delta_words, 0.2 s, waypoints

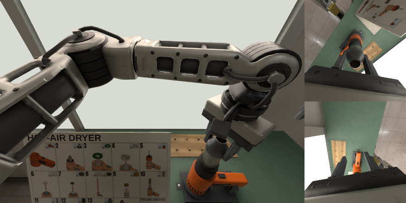R 414 231 211, 0 100 0, 30 0 -95, 54. L 165 278 179, 0 100 0, -48 0 88, 47. Base. Head 9 37. Camera 1363, 0 61 80, 100 0 0

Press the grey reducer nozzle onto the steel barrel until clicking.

R near 1 ccw 1 L down 16 tipaway 0 close 10 B500500500
